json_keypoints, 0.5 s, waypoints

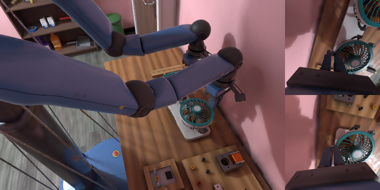R 599 -8 143, 0 0 -100, -88 -48 0, 14. L 561 164 143, -1 0 -100, -95 -33 0, 15. Base. Camera 319 -440 768, 1 64 -76, 99 -11 -8
{"right": {"points": [599.7, -7.5, 263.4, 614.2, 0.5, 143.4, 584.8, -15.7, 143.5]}, "left": {"points": [561.6, 164.2, 262.9, 544.6, 158.8, 143.0, 577.2, 170.1, 142.8]}, "base": [0.0, 0.0, 0.000]}

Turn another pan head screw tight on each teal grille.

{"right": {"points": [599.9, -6.8, 262.9, 606.4, 0.1, 142.9, 592.6, -14.4, 143.0]}, "left": {"points": [561.3, 164.2, 263.4, 553.1, 159.0, 143.4, 569.1, 171.0, 143.5]}, "base": [0.0, -0.1, 0.000]}
